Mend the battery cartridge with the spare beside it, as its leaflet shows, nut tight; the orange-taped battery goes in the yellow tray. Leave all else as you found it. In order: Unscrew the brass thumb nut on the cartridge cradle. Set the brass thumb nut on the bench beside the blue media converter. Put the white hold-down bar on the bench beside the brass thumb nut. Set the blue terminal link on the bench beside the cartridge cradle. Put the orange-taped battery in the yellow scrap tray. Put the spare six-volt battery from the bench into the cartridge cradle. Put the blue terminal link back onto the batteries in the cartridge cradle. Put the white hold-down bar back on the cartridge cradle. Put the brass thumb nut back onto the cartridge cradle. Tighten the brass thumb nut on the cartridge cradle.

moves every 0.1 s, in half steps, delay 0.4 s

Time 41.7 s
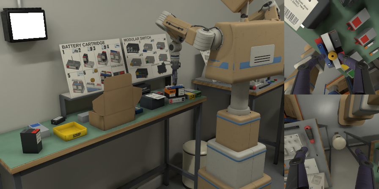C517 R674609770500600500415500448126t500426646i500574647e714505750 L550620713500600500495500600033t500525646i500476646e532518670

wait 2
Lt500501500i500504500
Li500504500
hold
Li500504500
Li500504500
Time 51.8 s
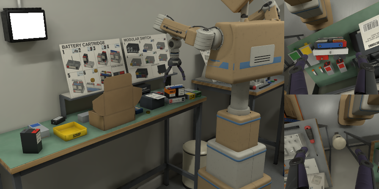C517 R674609770500600500415500448126t500426646i500574647e714505750 L550615712500600500407500463126t500575646i500426646e528522667

hold
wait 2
L499516498
L500534500502496499500e506518510
L500536500e506520510
L499528498e506522510
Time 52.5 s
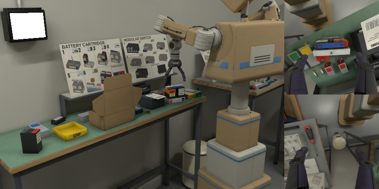C517 R674609770500600500415500448126t500426646i500574647e714505750 L550617713500600500407500464126t500575646i500426646e528524669

L498514497
hold
L500498496
hold
Lt500495500i500506500
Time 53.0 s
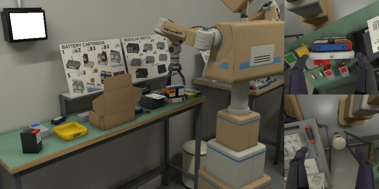C517 R674609770500600500415500448126t500426646i500574647e714505750 L550624713500600500407500462126t500575646i500426646e529527670

hold
Lt500495500i500505500
Lt500496500i500505500
Lt500494502i500511503
Lt500480504i500533504
Lt500466504i500553500
Lt500462503i500557497
Lt500460502i500557496
hold
L499496498
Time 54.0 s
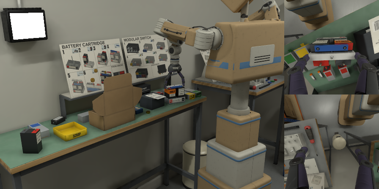C517 R674609769500600500415500448126t500426646i500574647e714505750 L550625713500600500407500462118t500569646i500434647e529528670

L501492497i500558496
L500484496
L500466496
L500452496
L501462497
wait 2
